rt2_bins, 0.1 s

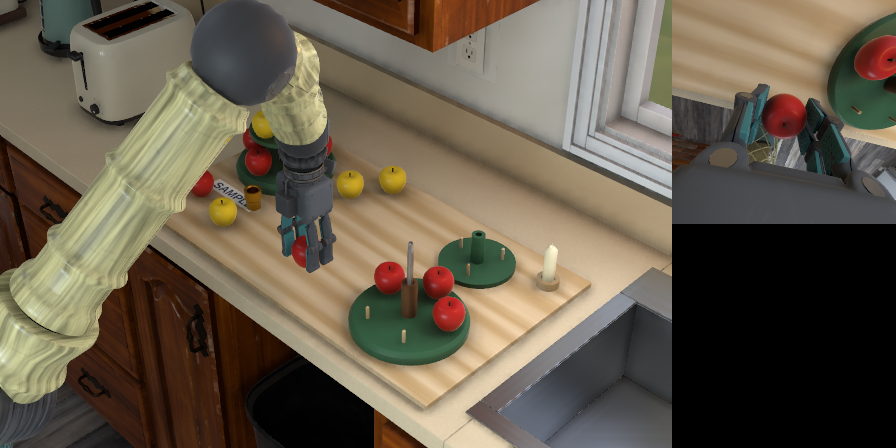R 677 -268 1021, 0 0 -100, -25 -97 0, 48. Camera -479 -1105 2112, 67 45 -59, 55 -84 -2

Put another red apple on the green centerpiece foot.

0 126 109 127 128 128 128 168
